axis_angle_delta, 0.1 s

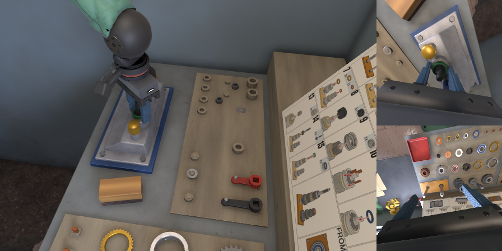R 633 -105 400, 0 0 -100, 0 100 0, 110. L 577 583 92, 0 0 -100, -71 71 -1, 39. Base. Camera 710 112 601, -2 65 -76, 100 6 2

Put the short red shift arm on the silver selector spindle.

right position: 0.0 0.0 0.0
left position: 0.1 0.0 2.6
base: 0.0 0.0 0.0
